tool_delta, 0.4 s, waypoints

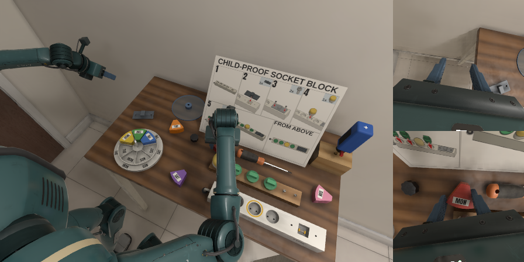R 84 654 388, 4 99 16, 99 -2 -13, 53. L -386 568 694, 29 80 52, 88 -1 -48, 54. Base. Camera 692, -1 82 57, 100 1 0

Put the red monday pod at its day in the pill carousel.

R489354461502499493496 L500500500 B500500500
